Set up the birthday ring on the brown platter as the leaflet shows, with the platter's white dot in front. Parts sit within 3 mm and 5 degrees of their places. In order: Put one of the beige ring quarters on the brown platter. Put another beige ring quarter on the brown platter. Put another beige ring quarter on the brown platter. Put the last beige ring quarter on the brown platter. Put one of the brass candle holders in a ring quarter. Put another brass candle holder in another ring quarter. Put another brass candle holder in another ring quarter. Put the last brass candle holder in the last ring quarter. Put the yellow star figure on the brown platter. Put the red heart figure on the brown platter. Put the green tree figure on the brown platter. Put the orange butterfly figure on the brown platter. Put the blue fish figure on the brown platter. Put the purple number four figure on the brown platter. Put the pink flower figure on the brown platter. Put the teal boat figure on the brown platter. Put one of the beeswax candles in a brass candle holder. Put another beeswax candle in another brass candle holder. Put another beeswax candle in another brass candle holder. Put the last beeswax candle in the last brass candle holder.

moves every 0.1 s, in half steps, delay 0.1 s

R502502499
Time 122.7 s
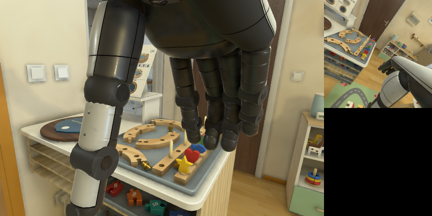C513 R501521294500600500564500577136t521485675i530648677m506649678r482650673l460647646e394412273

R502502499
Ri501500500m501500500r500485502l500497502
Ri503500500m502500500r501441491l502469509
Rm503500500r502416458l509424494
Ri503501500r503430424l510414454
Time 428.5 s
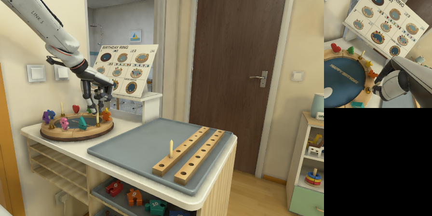C513 R432550446502600504551496586000t521553677i523579679m509564589r486561579l469559572e419448315

R502512496
R503512498
R502510499
R500510497
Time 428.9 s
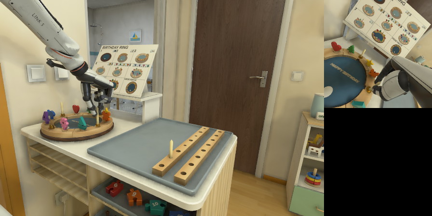C513 R432553445502600503551496586000t521553677i523579679m509564589r486561579l469559572e419448316

R500510497
R500510497
R502510499
R503508498
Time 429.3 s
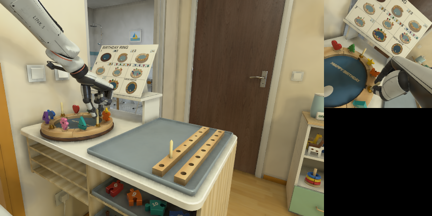C513 R432555445502600503551496586000t521553677i523579679m509564589r486561579l469559572e419448317

hold
hold
R500500497t502508498
hold
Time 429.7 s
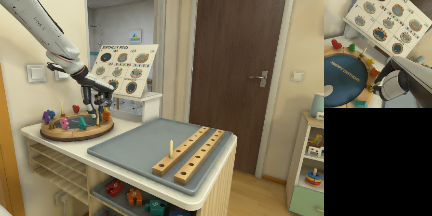C513 R432556445502600504551496586000t521553677i523579679m509564589r486561579l469559572e419448317

Rt501504499i501496499
Rt499500500i500499500
Rt499499500i500501500
Rt500498500i500501500
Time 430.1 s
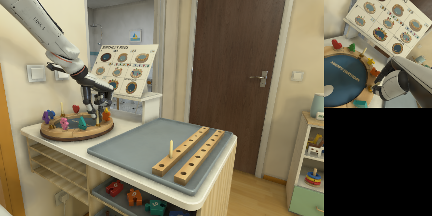C513 R432556445502600504551496586000t522552677i523580679m509564589r486561579l469559572e419448317

Rt500498500i500502500
Rt500497500i499503500
Rt500496500i499506500m500499506r500497504l501498503
Rt500498500i499505500r500496505l501496505
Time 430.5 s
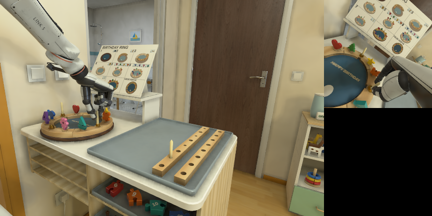C513 R432556445502600504551496586002t521549677i523581679m509564589r486561579l469559572e419448317

Rm500499511r500497510l501498508
Ri500500499l501499504
R502490499m500501506r500499505l501500502
R502474499m500500503r500500503l500500502
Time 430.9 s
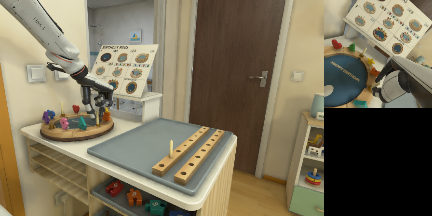C513 R432556445502600504551496586006t521547677i522586679m509562600r486557589l469556580e419448317

R502458496m500500503r500500503
R502450496r500500503l500500502
R509450491m499500503l501500503
R523452484
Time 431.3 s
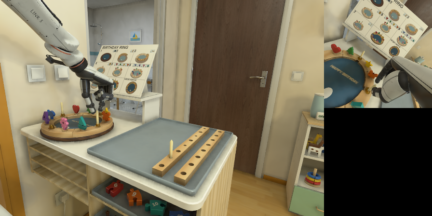C513 R432548445502600504551495586005t521547677i522585678m509562603r486557593l469556582e419447313

R545460467
R570472447
R583486438
R588496437
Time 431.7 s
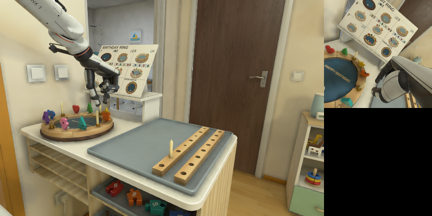C513 R444538437502600504551495586005t521547677i522585678m508562605r486557593l470556584e419447301

R588502437
R588506434
R588508434
R589510436
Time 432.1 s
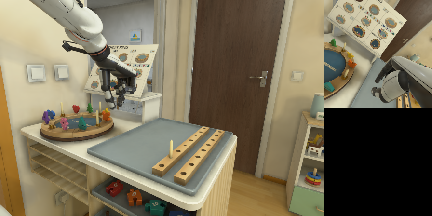C513 R460538425502600504551495586005t521547677i522585678m508562605r486557594l470556584e417447295

R591510434
R590510433
R588510434
R588510434
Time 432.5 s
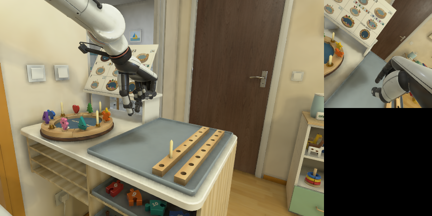C513 R479540411501600505551495586005t521547677i522585678m508562605r486557594l470556584e414447293

R590510433
R588510434
R585516436
R578524441
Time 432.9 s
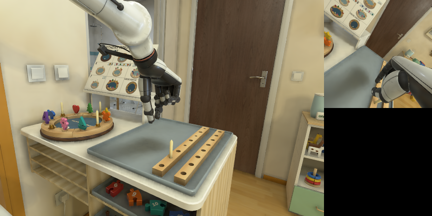C513 R498541397501600505551495586005t521547677i522585678m508562605r486557594l470556584e414447296

R566530452498502497500
R541534471
R517530486
R505518494
